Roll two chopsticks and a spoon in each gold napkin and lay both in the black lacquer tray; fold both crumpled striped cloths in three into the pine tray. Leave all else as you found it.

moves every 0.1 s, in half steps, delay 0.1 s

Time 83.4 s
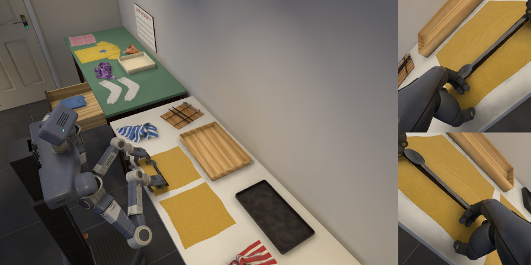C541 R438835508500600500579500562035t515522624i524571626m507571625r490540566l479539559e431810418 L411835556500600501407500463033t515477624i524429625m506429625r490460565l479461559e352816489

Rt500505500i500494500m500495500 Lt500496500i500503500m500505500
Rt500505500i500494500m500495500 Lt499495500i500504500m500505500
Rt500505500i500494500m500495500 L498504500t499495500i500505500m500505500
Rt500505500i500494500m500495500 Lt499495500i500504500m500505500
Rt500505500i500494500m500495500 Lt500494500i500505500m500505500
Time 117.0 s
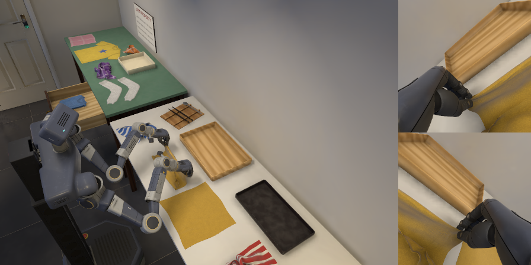C541 R481815521515598510582482554000t515541625i523552626m504551625r488547622l472549609e443799429 L446815581517598509413519455000t516461625i521448626m505453625r487453622l472451609e384800504

R461486477505500493500 L459488479503500492500
R463492479503500492500 L461494481503500492500
R463500479503500492500 L463500481503500492500
R463506479503500492500 L463506481504500490500e459524477
R463512479505500493500 L461512479506500491500
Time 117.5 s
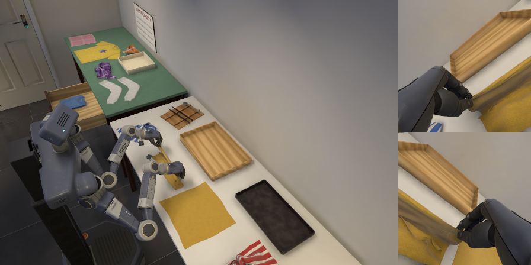C541 R471812515523596515581473552000t515541625i523552626m504551625r488547622l472549609e438803422 L436812575524596512414527456000t516461625i521448626m505453625r487453622l472451609e375806498

R463516479505500493500 L459518479505500493500
R463520479505500493500e461530469 L459522479503500492500
R463524479506500491500e455528466 L461524479504500490500
R463526479504500490500 L463526481504500490500
R467524482503500492500 L465524482503500492500
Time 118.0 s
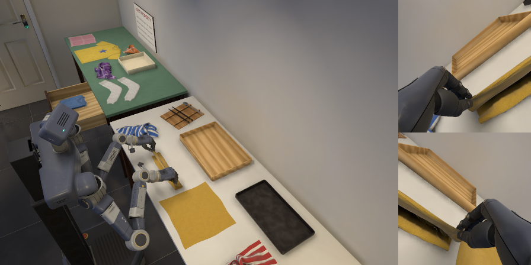C541 R462817509530593520578464551000t515541625i523552626m504551625r488547622l472549609e427812414 L426817569532593517417536457000t516461625i521448626m505453625r487453622l472451609e358816492

R472520485503500494500 L470522485503500494500
R476518488503500496500 L476520488503500496500
R481514491503500496500 L481514493503500496500
R489510494 L487508496
R494504497 L492504499
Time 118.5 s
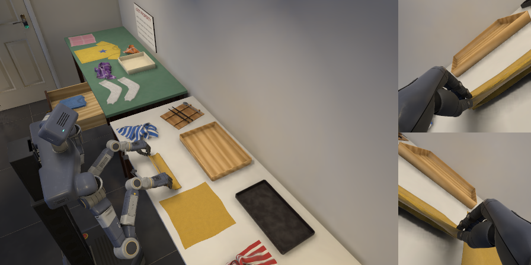C541 R455822505535591523576458549000t515541625i523552626m504551625r488547622l472549609e416817408 L420822566537591519419542459000t516461625i521448626m505453625r487453622l472451609e340821490

R496500499
hold
hold
hold
R496502499 L496502497
R494506497497500504500 L492506497497500504500
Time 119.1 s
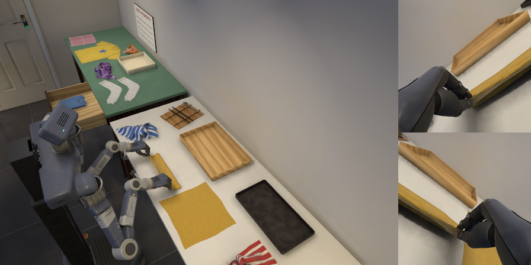C541 R454823505535591523576458549000t515541625i523552626m504551625r488547622l472549609e415817407 L419823565537591519419542459000t516461625i521448626m505453625r487453622l472451609e339821490

R489510494497500508500 L489510494497500508500
R485512491495500507500 L485514493494500509500
R481516491492500509500 L481516491494500509500
R479518490492500511500 L479520490494500511500
R479520490492500513500 L479522490494500513500
